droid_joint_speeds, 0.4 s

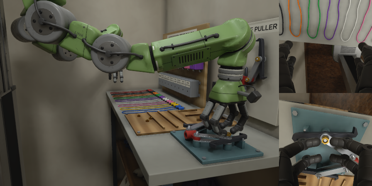R joints 22 13 39 51 135 133 -77, 541 -370 43, -1 7 -100, -99 -11 0, 15, tips 19 -16 130, 18 15 131, -18 15 130, -18 -15 131. L joints 27 -34 83 66 65 -154 128, 393 355 119, 0 0 -100, 0 -100 0, 126, tips 18 74 147, 18 -74 147, -18 -74 147, -18 74 147. Torso joints 780. Base. Camera 153 -828 259, 30 94 -18, 95 -31 -1

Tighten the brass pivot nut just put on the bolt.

[0.01, -0.10, 0.32, -0.31, -0.07, -0.05, -1.90, 0.88, 0.000, 0.000, 0.000, 0.000, 0.000, 0.000, 0.000, 0.000, 0.000, 0.000, 0.000, 0.000, 0.00, 0.00, 0.00, 0.00, 0.00, 0.00, 0.00, 0.00, 0.000, 0.000, 0.000, 0.000, 0.000, 0.000, 0.000, 0.000, 0.000, 0.000, 0.000, 0.000, 0.000, 0.000, 0.000, 0.000]
